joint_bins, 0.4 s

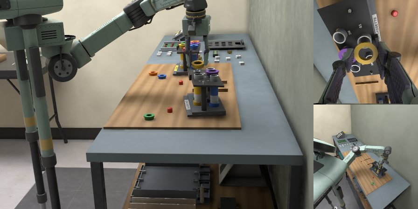R joints 8 119 82 76 70 111 46, 594 -391 188, 11 13 -99, -73 68 1, 42. Torso joints 572. Base. Camera -180 -1604 502, 43 85 -31, 89 -46 -5

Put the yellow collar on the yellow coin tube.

130 126 130 130 129 126 126 69 128 128 128 128
